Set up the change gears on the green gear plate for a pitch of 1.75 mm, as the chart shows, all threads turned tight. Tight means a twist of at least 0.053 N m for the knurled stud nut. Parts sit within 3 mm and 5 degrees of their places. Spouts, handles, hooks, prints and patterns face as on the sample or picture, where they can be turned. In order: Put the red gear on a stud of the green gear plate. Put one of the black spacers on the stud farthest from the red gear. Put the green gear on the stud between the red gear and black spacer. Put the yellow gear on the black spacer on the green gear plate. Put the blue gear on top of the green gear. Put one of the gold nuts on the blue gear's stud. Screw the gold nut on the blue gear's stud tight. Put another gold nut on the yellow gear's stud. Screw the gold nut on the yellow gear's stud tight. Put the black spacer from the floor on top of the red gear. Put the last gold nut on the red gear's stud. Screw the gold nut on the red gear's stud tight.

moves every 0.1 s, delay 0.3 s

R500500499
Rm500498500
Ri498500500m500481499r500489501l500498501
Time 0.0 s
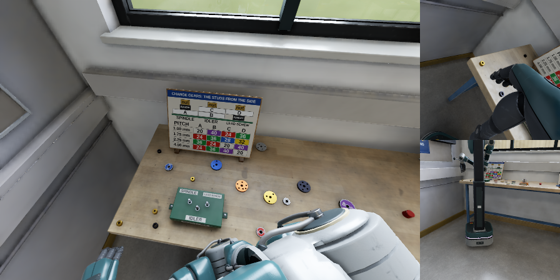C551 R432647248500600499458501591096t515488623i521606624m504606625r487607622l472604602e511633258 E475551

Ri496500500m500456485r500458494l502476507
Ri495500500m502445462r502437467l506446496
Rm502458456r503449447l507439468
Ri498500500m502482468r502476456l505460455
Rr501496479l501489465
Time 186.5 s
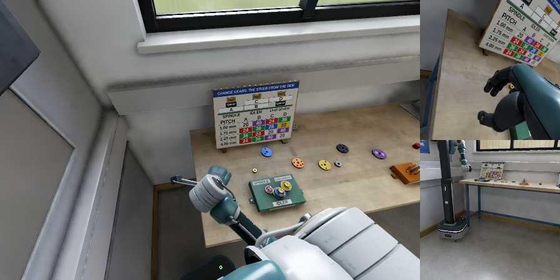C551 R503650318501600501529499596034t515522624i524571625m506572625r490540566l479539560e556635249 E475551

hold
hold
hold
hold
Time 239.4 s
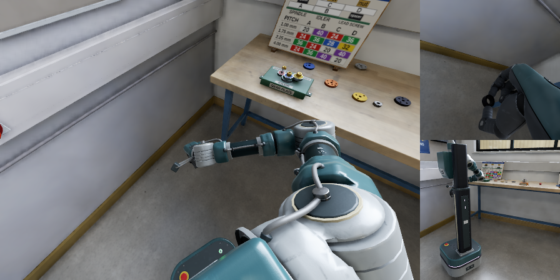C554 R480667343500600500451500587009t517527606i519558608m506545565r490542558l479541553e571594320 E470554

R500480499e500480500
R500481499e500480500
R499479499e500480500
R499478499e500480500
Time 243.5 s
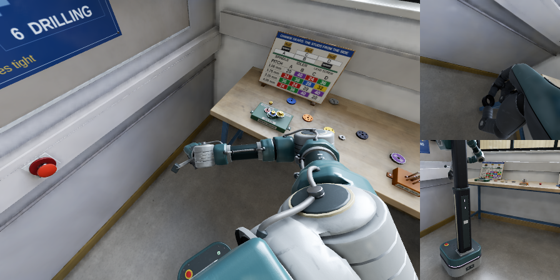C554 R480668343500600499451501587009t517527606i519558608m506545565r490542558l479541553e572598316 E470554

Re498526472
Re495526470
Re492526469
Re489525467
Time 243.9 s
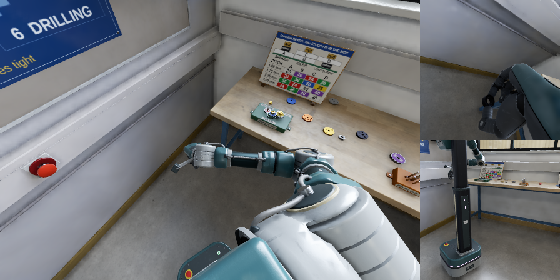C554 R480668343500600500451500587009t517527606i519558608m506545565r490542558l479541553e572608305 E470554

Re486525466
R499499498500501500500e482524465
Re479523465
Re475521464
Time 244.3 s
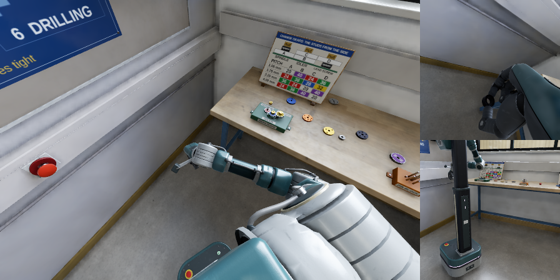C554 R480668344500600500451500587009t517527606i519558608m506545565r490542558l479541553e569620292 E470554

Re472519464
Rt501502499e468517465
Ri500497499e465514466
R500500498e471509473
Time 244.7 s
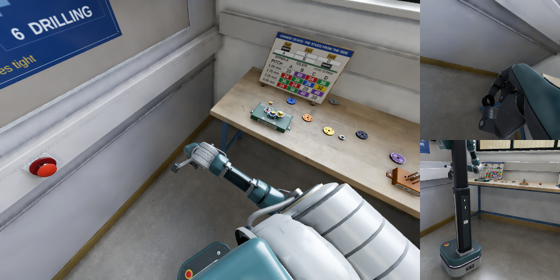C554 R480668344500600500452500588009t517527606i519558608m506545565r490542558l479541553e560629277 E470554

Re485504487
hold
hold
R499499499t499501499
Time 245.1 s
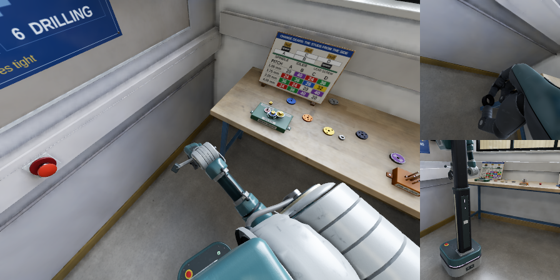C554 R480668344500600500452500588009t518527606i518558608m506545565r490542558l479541553e547635264 E470554

hold
R499493498e505498506
R500484498e511497514
R500485499e510497514
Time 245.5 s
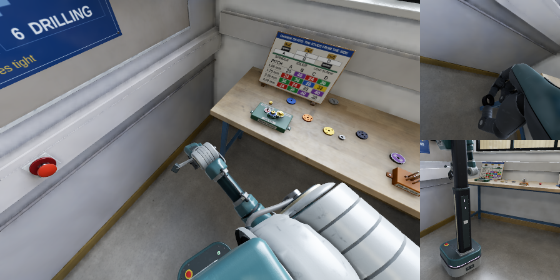C554 R480668344500600500452500588009t518527606i518558608m506545565r490542558l479541553e546635263 E470554

R500492499
hold
hold
hold
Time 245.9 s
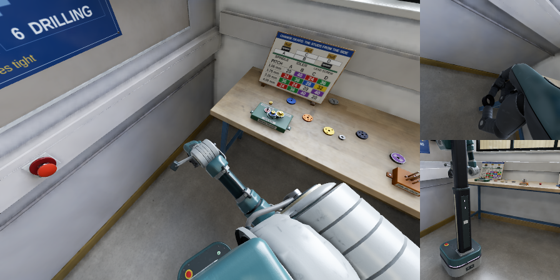C554 R480664343500600500452500588009t517527606i518558608m506545565r490542558l479541553e549635266 E470554

hold
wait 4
B504501496
B509502490
R499500499 B515503484
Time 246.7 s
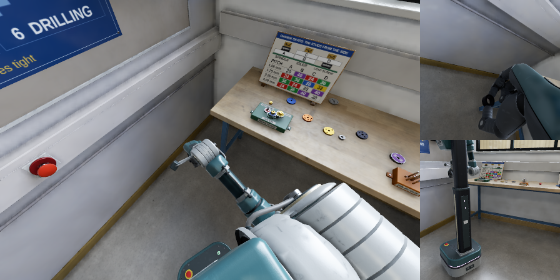C554 R480663343500600500452500588009t517527606i518558608m506545565r490542558l479541553e549634267 E470554

B521504479
B527505473
B532505467
B536506462
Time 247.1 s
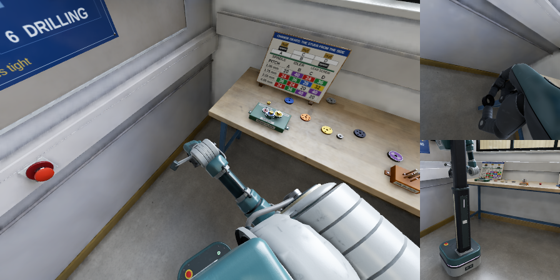C554 R480663344500600500452500588009t517527606i518558608m506545565r490542558l479541553e549634267 E470554

B541507457
Ri501496498 B545507453
B549507449
B552508446
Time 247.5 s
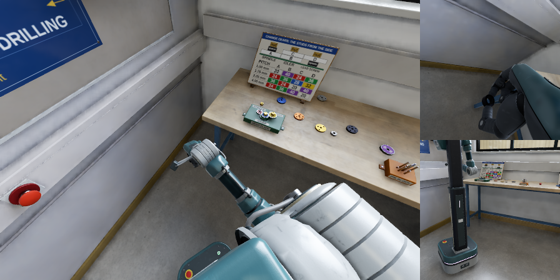C554 R480663344500600500452500588009t517527606i518558608m506545565r490542558l479541553e549634267 E470554

B554508443
B556508441
B558508439
B560509438
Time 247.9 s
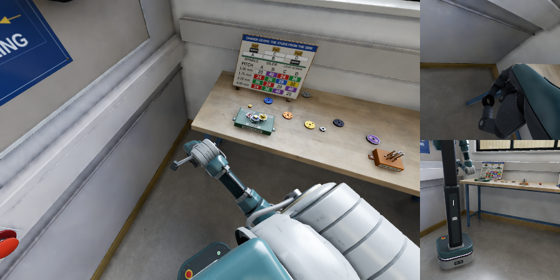C554 R480663344500600500452500588009t517527606i519558608m506545565r490542558l479541553e549634267 E470554

B561509437
B561509437
B560508438
B558508439
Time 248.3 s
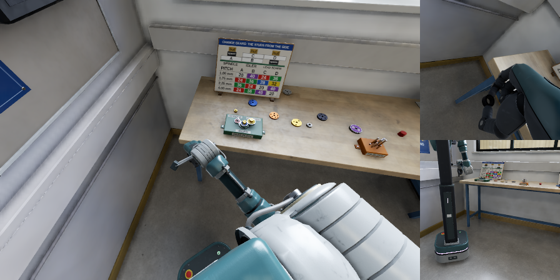C554 R480663344500600500452500588009t517527606i519558608m506545565r490542558l479541553e549634267 E470554

B556508441
B554508443
B552508446
B549508449
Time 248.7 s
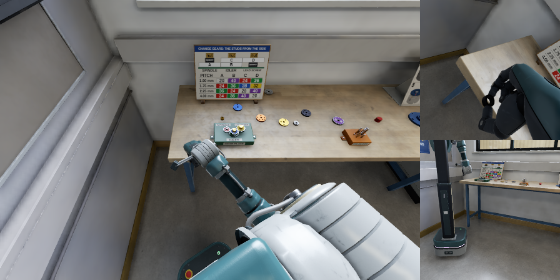C554 R480664343500600500452500588009t517527606i519558608m506545565r490542558l479541553e550634267 E470554

B545507453
B540507457
B536506462
B531505467
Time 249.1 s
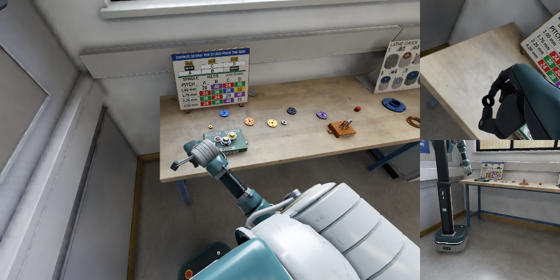C554 R480664343500600500452500588009t517527606i519558608m506545565r490542558l479541553e550634266 E470554

B526504473
B521504479
B515503484
B509502490
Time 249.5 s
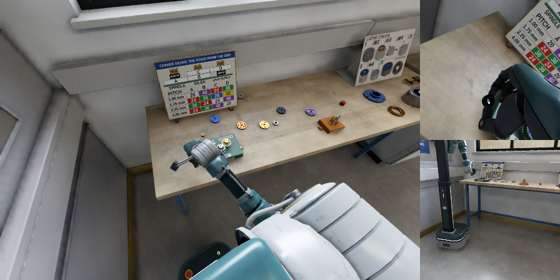C554 R480663343500600500452500588009t517527606i519558608m506545565r490542558l479541553e550634266 E470554

hold
hold
hold
hold
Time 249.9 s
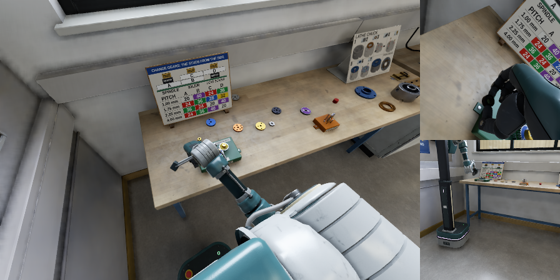C554 R480664343500600500452500588009t517527606i519558608m506545565r490542558l479541553e550634266 E470554

hold
R501492500
R503485501500497500500
R506486503500485500500
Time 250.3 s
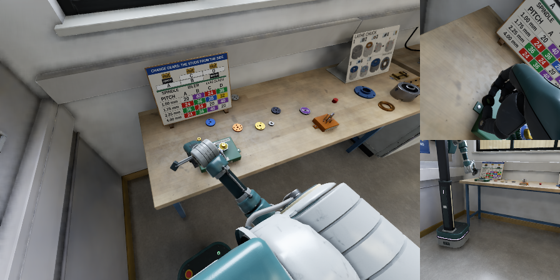C554 R480663343500600500452500588009t517527606i519558608m506545565r490542558l479541553e549634267 E470554

R507493505500470500500
R509498506500458500500t499501499i500495497
R509500507500452500500t499502499i501494497m500500499l500500499
R510502507500450500500t499503499i501494497m500500498r499501499e528470545
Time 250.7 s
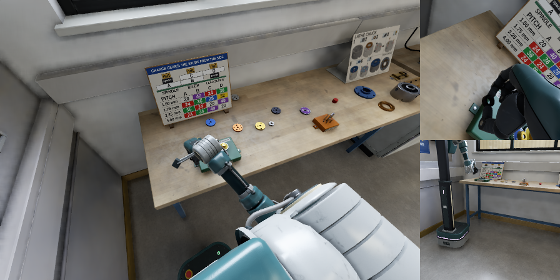C554 R481659344500600500444500583009t517527606i519558608m506545565r490542558l479541553e553633270 E470554

R511504508499450501500t500504498i501493496e513474542
R511505508499450501500t500505498e500478540
R512505509500450501500i502492495r500500499l500501499e490481539
R513505510500450501500i502491495e480483537
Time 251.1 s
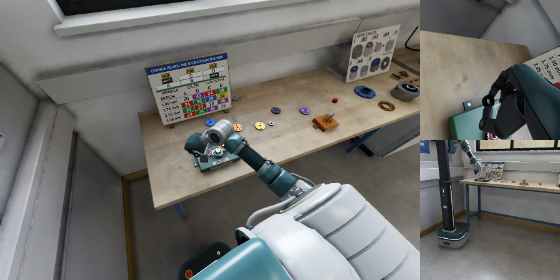C554 R485659347501600501405501532009t517527607i518558608m506545564r490542557l479541552e567622288 E470554

R514506511499451500500t500504497
R515506512500453500500
R515507512500457500500
R512505509500467500500
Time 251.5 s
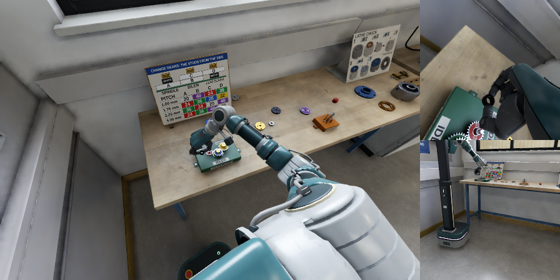C554 R490662352500600500408500460008t517529607i519559608m506545563r490543556l478542551e564614304 E470554

R508503505500477500500
R504501501500488500500t500502497i501492495m500501499
Rt500500498i501494497
Rt500499498i501495497m500500501l500499500
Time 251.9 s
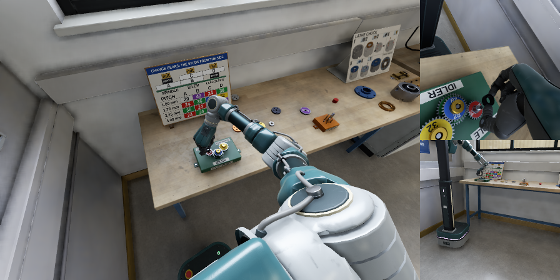C554 R497665357499600500447499415008t517529607i519559608m506545563r490543556l478542551e553608316 E470554

R500499499t499499499i501495497r500500501l501499501
R500500499500500499500m500499502
R499501500500500497500i500496498
R499503500499500496500
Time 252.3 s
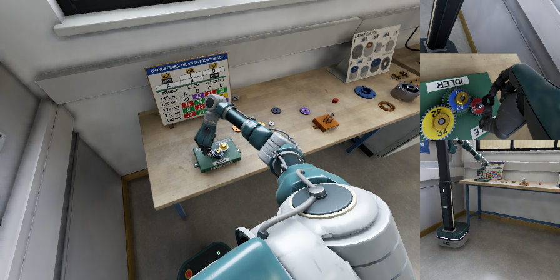C554 R498666357499600499456499410009t517528606i519558608m506545563r490543556l478542551e551607317 E470554

R499506500
R499509499
R500511498
R500511498
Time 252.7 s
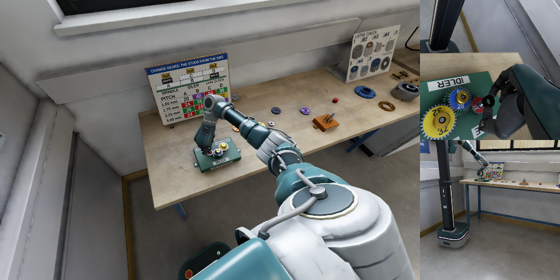C554 R498666358503600499456500410009t516527606i519557607m506544565r490543557l479541552e549606318 E470554

R500511499
R499509499
R500506499t501502499i501497500r500500501l500500501
Rt501503499i501496499r499500500
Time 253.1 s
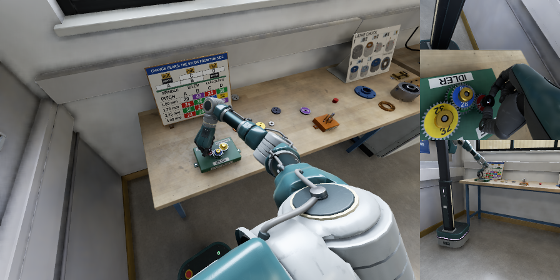C554 R498671358503600498456500410009t516527606i519558607m506544565r490543557l479541552e547607318 E470554

Rt501501499i501497499
Rt500502499i500496498r500500499l500500499
Ri500496498
Rt500501500i500499500l501500500
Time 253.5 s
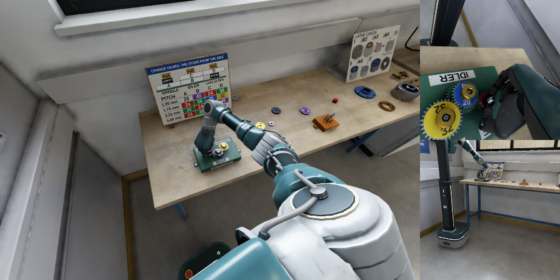C554 R498674358503600498456500410009t517527606i519558607m506544565r490543558l478541553e546607318 E470554

Rt500499500i501500500r500500501l500500501
R500498499t500498500i501501500
R500496498t500497500i500502500
R500489498t500497500i500502499
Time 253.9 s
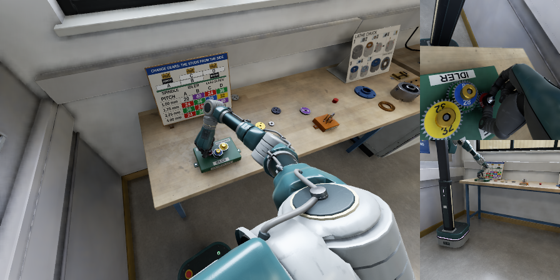C554 R498673358503600498456500410008t517528606i518558607m506544565r490542557l478541552e546607318 E470554

R499482500t499496500i499506499m500500501r500500501l501500501
R493476510t500498500i499508500m500499505r500498503l501498503
R488474520t500501500m500499507r500498504l500499503
R486480522i499503500m500500506r500500502l500500503
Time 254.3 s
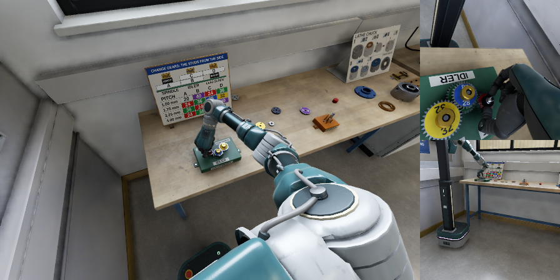C554 R498672358503600498456500410013t517525606i519561608m506544565r490542558l478541553e547607318 E470554

R489488518i499501500m500500504r500500502l500500503
R494495509m500500503r500500502
hold
Rr500500502l501500501
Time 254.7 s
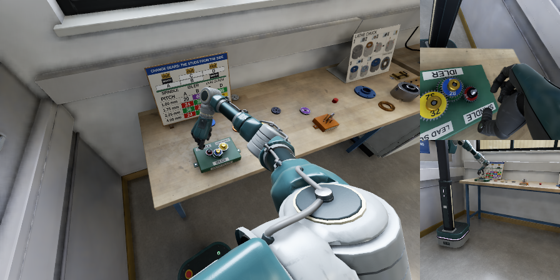C554 R494662365503600498456500410017t517524606i518568607m506543571r490541562l478540556e541602323 E470554

Rr500500502
Rr500500502
Rl500499501
hold
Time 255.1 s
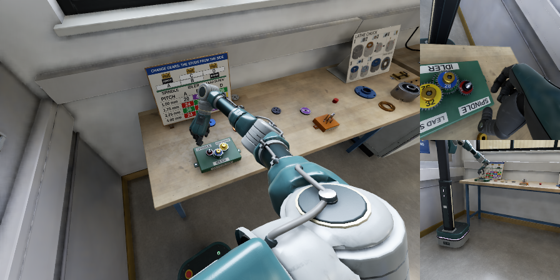C554 R493661368503600498456500410016t517525606i517569607m506543574r490541564l478540558e538600325 E470554

R499499498
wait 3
Rt500500502i500501503m500500501
Rt501495509i500509511m499501512
Rt501482517i501522517m498515535
Rt501470515i504531513m499537546
Rt498470508i506523506m501557537
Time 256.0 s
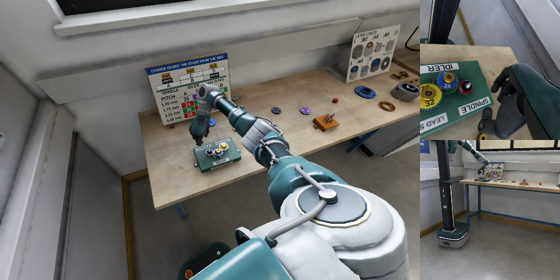C554 R492661368503600498456500410016t517525606i517569608m506543574r490541566l478539560e538600325 E470554

Rt498481501i506511501m502543518
Rt498491499i503505499m502527503
Rt499497499m500512499
Rm500507499
